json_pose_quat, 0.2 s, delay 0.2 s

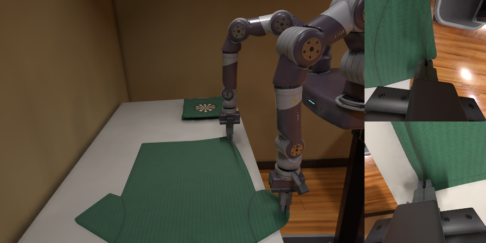R 398 -251 33, 1 0 -100, 100 -1 1, 5. L 275 256 33, 0 0 -100, -100 0 0, 4. Base. Camera 505 967 657, 9 -91 -40, -99 -6 -8
{"right": {"position": [0.398, -0.251, 0.033], "rotation": [0.001, 0.709, 0.705, 0.003], "gripper": 0.005}, "left": {"position": [0.275, 0.256, 0.033], "rotation": [0.001, -0.708, 0.706, -0.002], "gripper": 0.004}, "base": [0.000, 0.000, 0.000]}

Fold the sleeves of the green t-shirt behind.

{"right": {"position": [0.353, -0.251, 0.034], "rotation": [0.002, 0.709, 0.705, 0.000], "gripper": 0.002}, "left": {"position": [0.230, 0.256, 0.035], "rotation": [0.000, -0.708, 0.706, 0.000], "gripper": 0.001}}
